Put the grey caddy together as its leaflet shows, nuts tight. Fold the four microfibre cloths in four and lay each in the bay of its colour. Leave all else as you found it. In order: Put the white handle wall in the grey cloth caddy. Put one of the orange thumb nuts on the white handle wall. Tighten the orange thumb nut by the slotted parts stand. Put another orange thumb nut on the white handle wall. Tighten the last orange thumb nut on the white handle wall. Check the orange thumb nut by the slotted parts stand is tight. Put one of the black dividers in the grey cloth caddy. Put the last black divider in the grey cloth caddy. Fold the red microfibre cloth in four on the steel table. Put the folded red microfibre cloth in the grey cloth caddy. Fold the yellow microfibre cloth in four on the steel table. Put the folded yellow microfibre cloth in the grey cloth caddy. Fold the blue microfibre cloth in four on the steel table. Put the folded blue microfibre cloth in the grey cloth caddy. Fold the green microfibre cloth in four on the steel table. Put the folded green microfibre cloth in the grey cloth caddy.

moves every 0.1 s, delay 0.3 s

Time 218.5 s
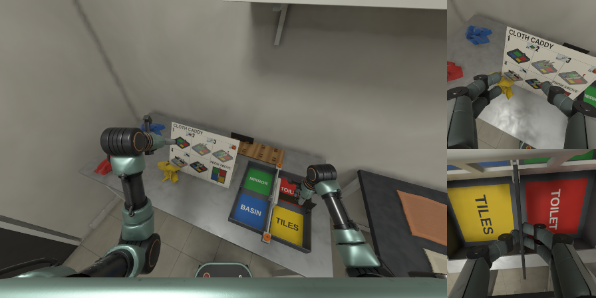C549 R589676323501600503538497592000t500491645i512507646m488508646e592626242 L440607351500572569600500500059t500539646i512462647m488462647e440628262 E500549

R499504499
R499504499
hold
R500500499
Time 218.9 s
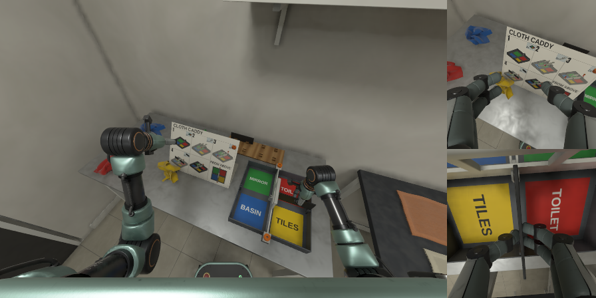C549 R589678323501600503538497592000t500491645i512507646m488508646e591626241 L440607351500572569600500500059t500539646i512462647m488462647e439628262 E500549

hold
hold
R500501499
R499504499
R499507499
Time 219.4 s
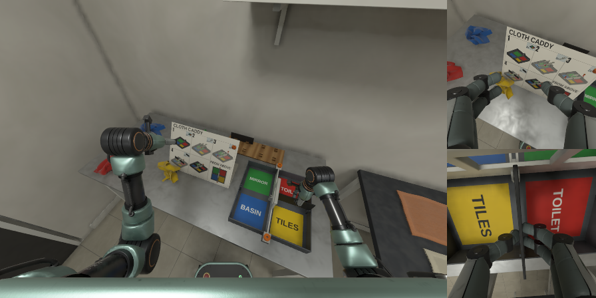C549 R589679323501600503538497592000t500491645i512507646m488508646e591626241 L440607351500572569600500500059t500539646i512462647m488462647e440628262 E500549

R499508499
R500508499
R500508499
R500508499
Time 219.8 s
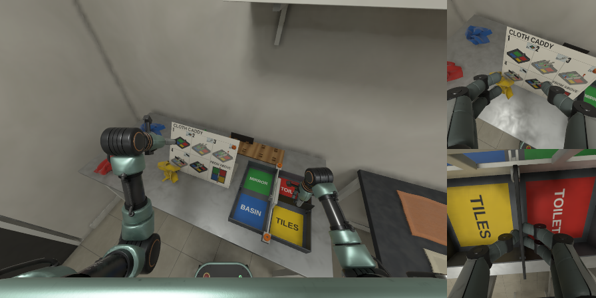C549 R589682323501600503538497592000t500491645i512507646m488508646e590627241 L440607351500572569600500500059t500539646i512462647m488462647e440628262 E500549

R499509499
R499509499
R499508499
R500506499
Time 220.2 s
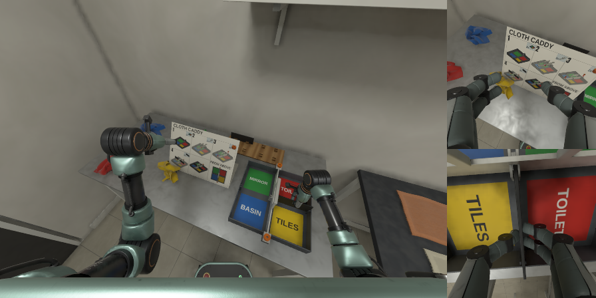C549 R589686323501600503538497592000t500491645i512507646m488508646e588627241 L440607351500572569600500500059t500539646i512462647m488462647e439628262 E500549

R500504499
R500502499
hold
hold
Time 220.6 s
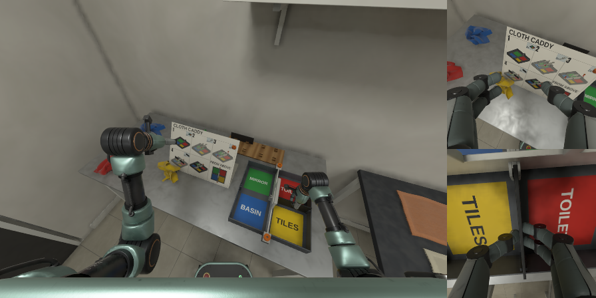C549 R589689323501600503538497592000t500491645i512507646m488508646e587628241 L440607351500572569600500500059t500539646i512462647m488462647e440628262 E500549

hold
R500501499t500518491i500486494m500487494
R500502499t500520490i500485493m500485494
R500503499t500520489m500485493
R500504500i500484492
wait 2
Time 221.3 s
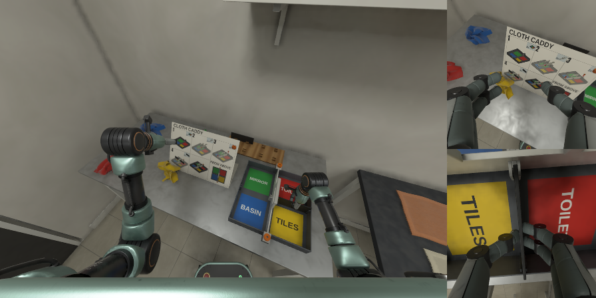C549 R590689323502600503538496592000t500491645i512507646m488508646e587628242 L440607351500572569600500500059t500539646i512462647m488462647e440628262 E500549

hold
R500502499
R500501499
R500500499
R500499499
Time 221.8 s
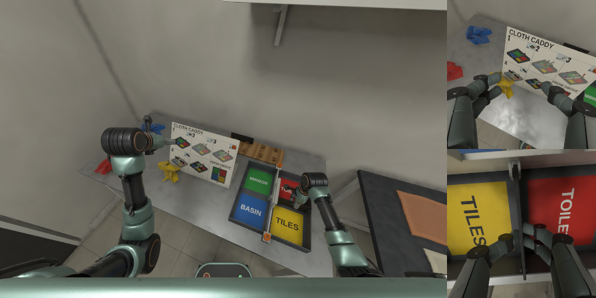C549 R590689323502600503538496592000t500491645i512507646m488507646e587628242 L440607352500572569600500500059t500539646i512462647m488462647e440628262 E500549

R500497499
R500496499
hold
hold
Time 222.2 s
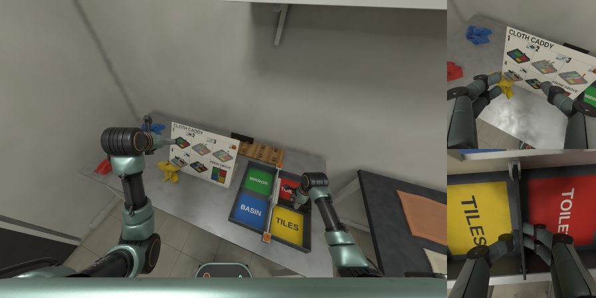C549 R589689323501600503538497592000t500491645i512507646m488507646e587628241 L440607351500572569600500500059t500539646i512462647m488462647e440628262 E500549

hold
R499500499
R499501499
R500502499
R500502499
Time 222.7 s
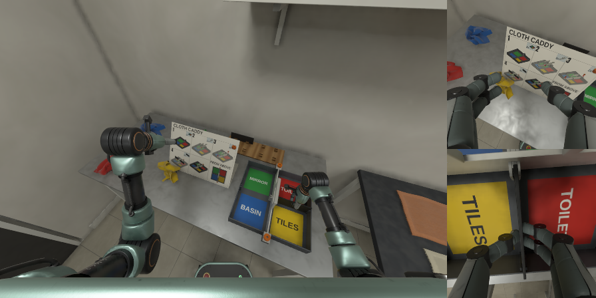C549 R589688323501600503538497592000t500491645i512507646m488508646e587627241 L440607351500572569600500500059t500539646i512462647m488462647e440628262 E500549

hold
hold
hold
Rt500515493i500488495m500489495
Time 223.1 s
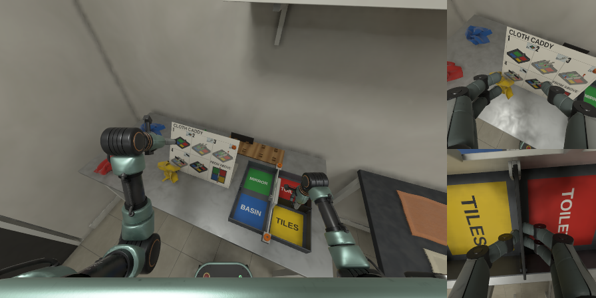C549 R589689323502600503538496592000t500491645i512507646m488508646e587628241 L440607351500572569600500500059t500539646i512462647m488462647e440628262 E500549

Rt500505498i500496499m500496499
Rt500499500i500501500m500501500
Rt500498500i500502500m500502500
Rt500497500i500503500m500503500
Rt500496500i500504500m500504500
Rt500491500i500509500m500509500
Rt500493500
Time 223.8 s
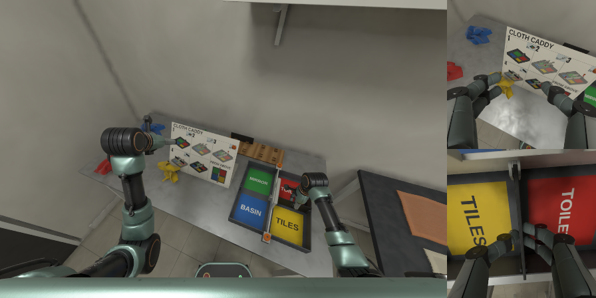C549 R589690323501600503538497592004t500488645i512509646m488510646e587628241 L440607351500572569600500500059t500539646i512462647m488462647e440628262 E500549

hold
Ri500503500
hold
hold
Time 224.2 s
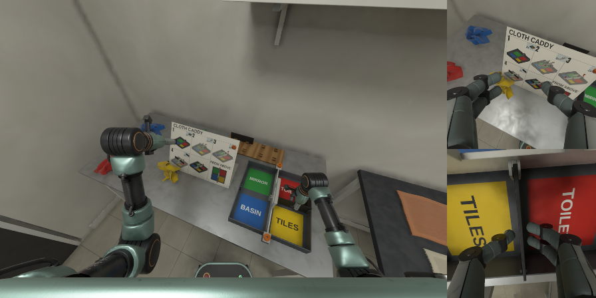C549 R589690323501600503538497592020t500481645i512517646m488518646e587628241 L440607351500572569600500500059t500539646i512462647m488462647e440628262 E500549

R500488499
R500476500
R500466501
R500461502
R501458503
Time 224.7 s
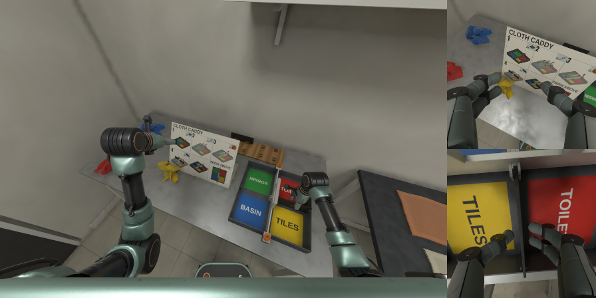C549 R589685323501600503538496592021t500480645i512519646m488519646e589627241 L440607351500572569600500500059t500539646i512462647m488462647e440628262 E500549

R502459506
R499469515
R495479526
R491487534
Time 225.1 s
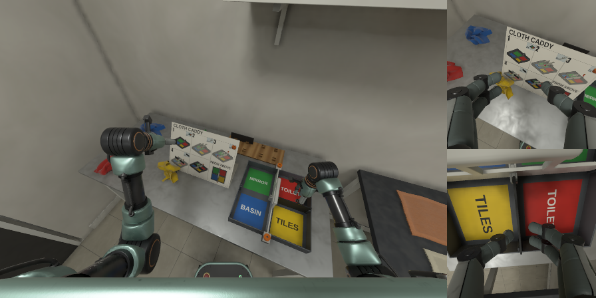C549 R590669324502600503538496592021t500480645i512519646m488519646e594624244 L440607351500572569600500500059t500539646i512462647m488462647e440628262 E500549

R489491538
R489493539
R490493538
R492494532501499500500
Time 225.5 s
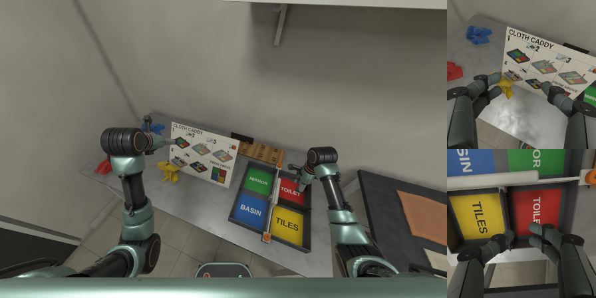C549 R587663337501600503538497592021t500480645i512519646m488519646e587624258 L440607351500572569600500500059t500539646i512462647m488462647e440628262 E500549

R493495524
R496497512
hold
hold
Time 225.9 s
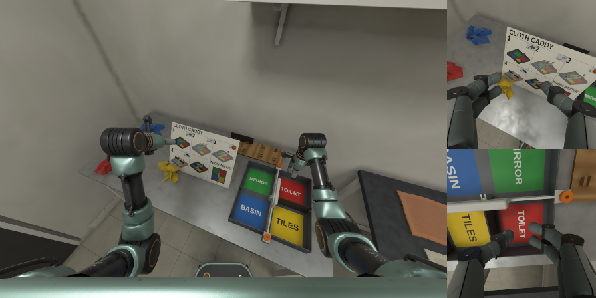C549 R584661350501600503537497593021t500480645i512519646m488519646e581621269 L440607351500572569600500500059t500539646i512462647m488462647e440628261 E500549

hold
R500499499
hold
B505503500
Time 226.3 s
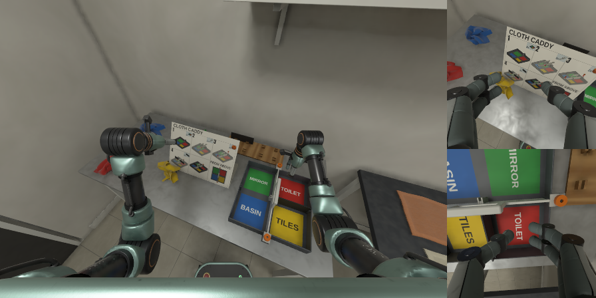C549 R583661352501600503537496593021t500480645i512519646m488519646e579620272 L440607351500572569600500500059t500539646i512462647m488462647e440628262 E500549

B513508500
B524514500
B534520500
B543526500
B550530500
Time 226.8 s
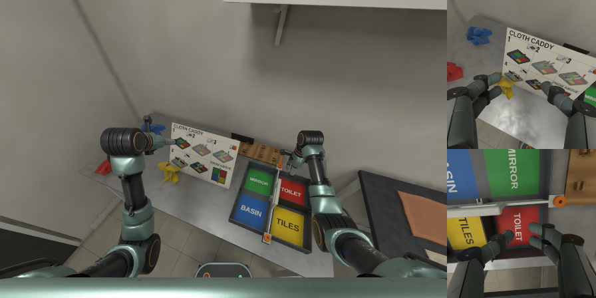C549 R583661353501600504537496593021t500480645i512519646m488519646e577620276 L440607352500572570600500500059t500539646i512462647m488462647e438628265 E500549

B555532500
B558534500
B561536500
B559536500
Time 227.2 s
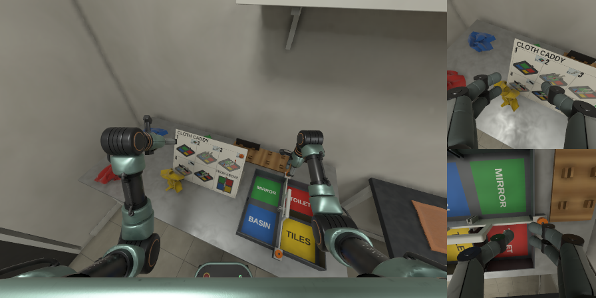C549 R583661352501600503537496593021t500480645i512519646m488519646e577620275 L440607352500572569600500500059t500539646i512462647m488462647e438628265 E500549

B558535500
B555533500
B550529500
B544526501
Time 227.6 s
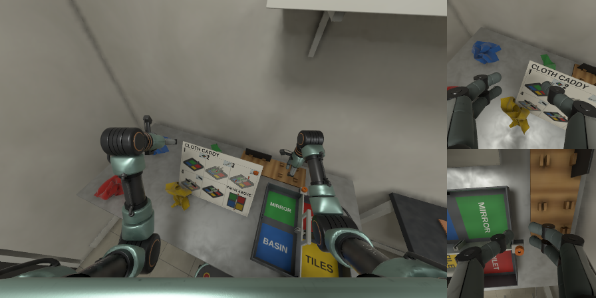C549 R583661352501600503537497593021t500480645i512519646m488519646e577620275 L440607351500572569600500500059t500539646i512462647m488462647e438628264 E500549

B537522500
B528516500
B518510500
hold
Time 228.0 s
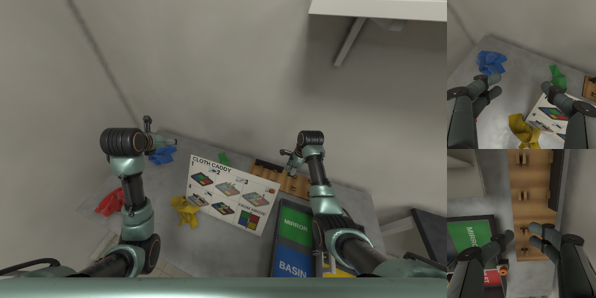C549 R584661351501600503537497593021t500480645i512519646m488519646e578620273 L440607350500572569600500500059t500539646i512462647m488462647e439628262 E500549

hold
hold
R498503505 B501500500
R494508515
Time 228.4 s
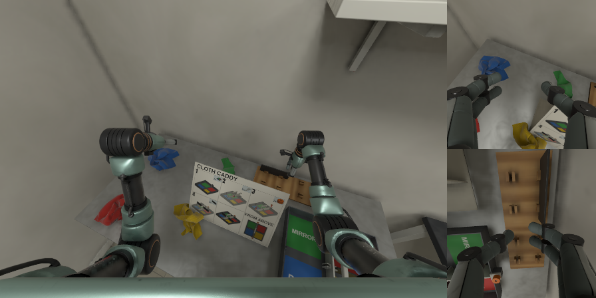C550 R584661351501600503537497593021t500480645i512519646m488519646e580620270 L440608350500572569600500500059t500539646i512462647m488462647e440628259 E500549

R489512523
R489514526
R489514524501501500500
R491514522
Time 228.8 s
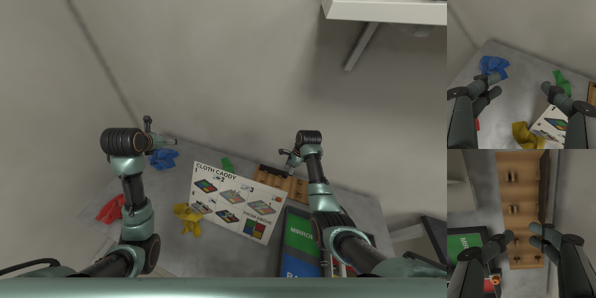C549 R582662355501600504537496593021t500480645i512519646m488519646e576619276 L440607352500572569600500500059t500539646i512462647m488462647e439628263 E500549

R493518517
R494522515
R496521511
R497516508
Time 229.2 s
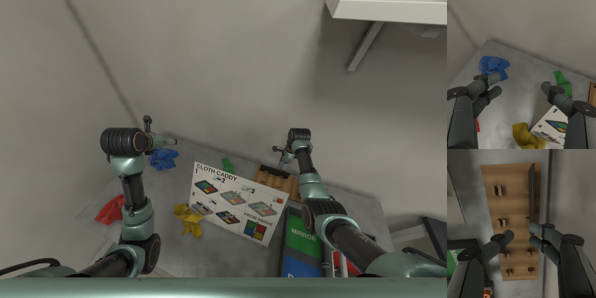C549 R578670366501600503538497592021t500480645i512519646m488519646e571613285 L440607351500572569600500500059t500539646i512462647m488462647e440628261 E500549

R498509503
hold
hold
hold
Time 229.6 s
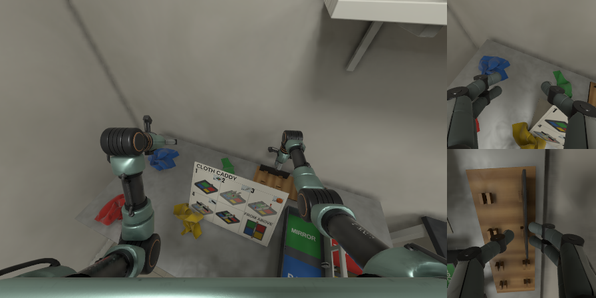C549 R577678370501600503538497592021t500480645i512519646m488519646e569609289 L440607351500572569600500500059t500539646i512462647m488462647e440628261 E500549

hold
hold
R500501500t500502500i500499500m500499500
R500504502t500509497i500494498m500494498
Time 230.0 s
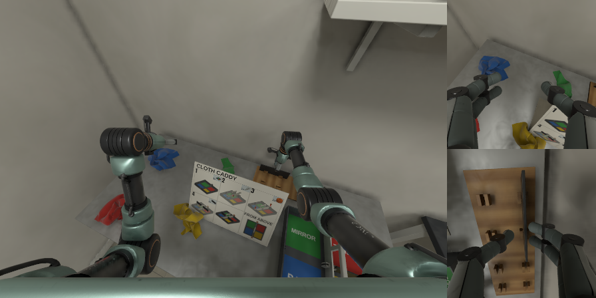C549 R577678370501600504538496592021t500480645i512519646m488519646e569609289 L440607351500572569600500500059t500539646i512462647m488462647e440628261 E500549

R500506503t500503499i500498499m500498499
R499507504499500500500t500510497i500492498m500492498
R499508504t500496502i500502502m500502502
R500509502
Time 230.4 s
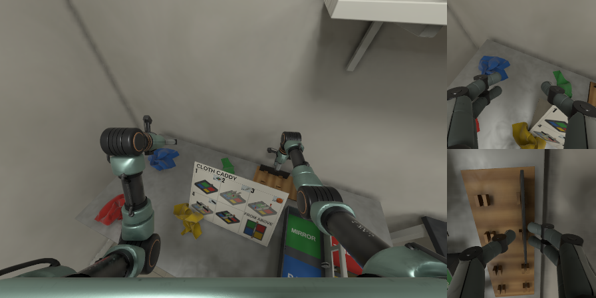C549 R577680371501600504538496592013t500486644i512515645m488515645e569607291 L440607351500572569600500500059t500539646i512462647m488462647e440628261 E500549

R500510500i500504501
R500509498
R500507498
R500505498
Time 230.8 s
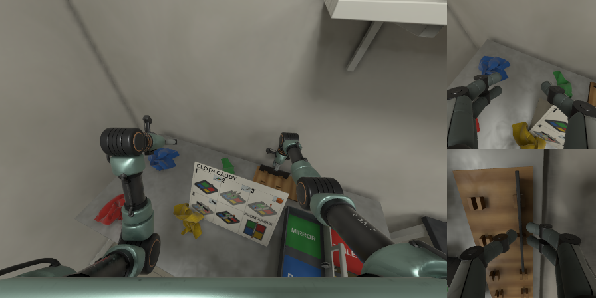C549 R577685373501600502538497592017t500483645i512516647m488517647e568602295 L440607351500572569600500500059t500539646i512462647m488462647e440628261 E500549

hold
hold
hold
R500499497
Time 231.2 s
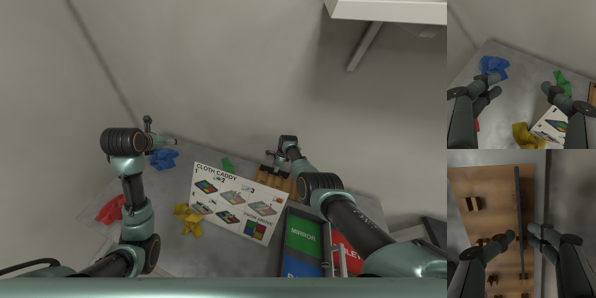C549 R577687373501600503538497592018t500482646i512517646m488517647e568600297 L440607351500572569600500500059t500539646i512462647m488462647e440628261 E500549

Rt500504500i500497500m500495499
Rt500505500i500496501m500494500
Rt500505500
Rt500505500i500495500m500495500
Rt500505500i500494500m500494500
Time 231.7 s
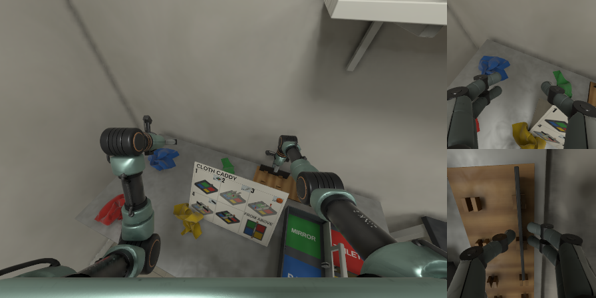C549 R577687373501600503538497592013t500485646i512515646m488514647e568600297 L440607351500572569600500500059t500539646i512462647m488462647e440628261 E500549

Rt500505500i500494500m500494500
Rt500505500i500494500m500494500
Rt500502499i500499499m500498499
Rt500506497i500496498m500494497
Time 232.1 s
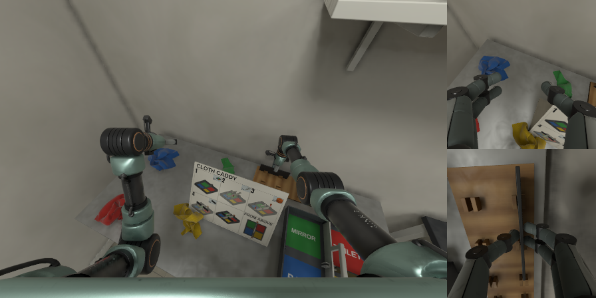C549 R577687373501600503538497592003t500489646i512510647m488509647e568600297 L440607351500572569600500500059t500539646i512462647m488462647e440628261 E500549

Rt500511494i500492496m500491495
Rt500514493i500490495m500489494
Rm500489495
Ri500490496
hold
